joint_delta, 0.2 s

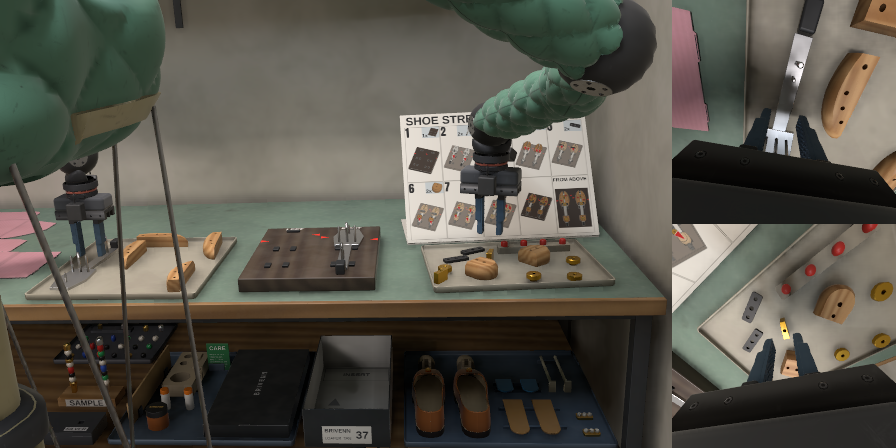R joints 54 43 -75 73 67 -72 32, 850 -368 75, 0 0 -100, -1 -100 0, 26. L joints 40 63 -76 101 60 -64 56, 612 438 40, 0 0 -100, 24 -97 0, 36. Torso joints 944. Base. Camera -509 -623 507, 88 38 -29, 38 -92 -5

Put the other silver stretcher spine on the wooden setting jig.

R500500500501500500500500 L491490499484493511498500 B500500500
